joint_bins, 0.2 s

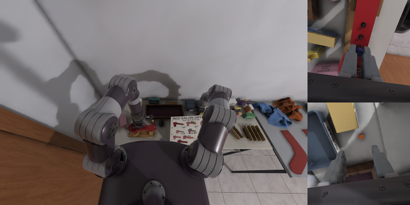R joints 26 65 26 60 0 29 -110, 480 -395 875, 0 0 -100, -99 10 0, 50. L joints -18 28 52 99 17 1 90, 326 101 929, 0 -1 -100, -100 1 0, 14. Torso joints 863. Base. Head 0 56. Camera 14 -2 1727, 56 0 -83, 0 -100 0

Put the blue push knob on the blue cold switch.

128 128 128 128 128 128 128 135 128 128 137 118 130 128 126 24 128 128 128 128 128 128
